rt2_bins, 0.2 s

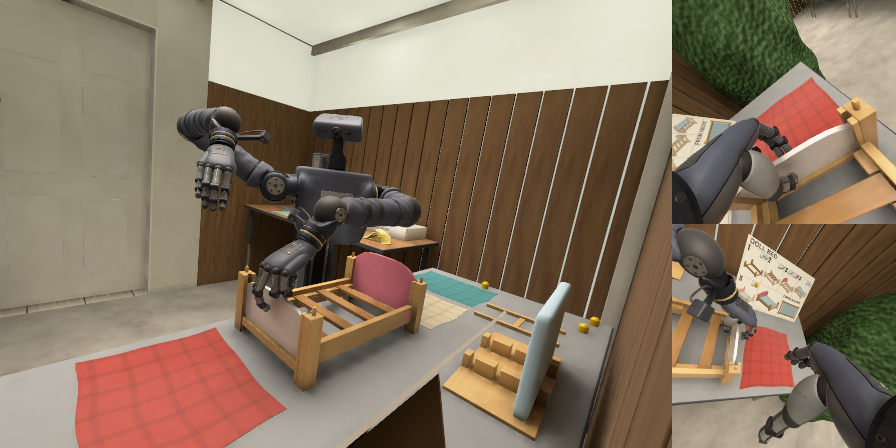R 443 -360 293, 0 0 -100, 100 0 0, 96, tips 15 -12 123, 21 106 124, 4 106 125, -13 107 122, -28 104 102. L 596 -231 117, 0 -4 -100, -52 86 -4, 30, tips 15 -24 124, 24 -69 125, 7 -69 125, -10 -41 66, -22 -39 60. Base. Camera 1195 -282 390, -95 26 -16, 24 96 13

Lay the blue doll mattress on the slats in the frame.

0 128 128 128 128 128 128 0 128 128 128 128 128 128 128 128 128 128 128 128 128 128 128 128 128 140 128 128 128 117 128 131 128 128 125 128 128 125 128 128 128 128 128 128 128 128 128 128
